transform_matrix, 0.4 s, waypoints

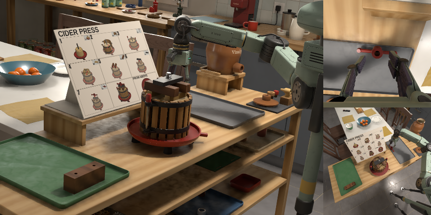R 800 53 103, -1 0 -100, 97 26 -1, 61. Base. Camera -631 1433 657, 70 -64 -31, -65 -75 8
matrix: -0.262 0.965 -0.006 0.800 0.965 0.262 0.003 0.053 0.005 -0.005 -1.000 0.103; gripper: 0.061
base: 0.000 0.000 0.000

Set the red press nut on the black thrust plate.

matrix: -0.228 0.974 -0.002 0.800 0.974 0.228 0.003 0.053 0.004 -0.002 -1.000 0.085
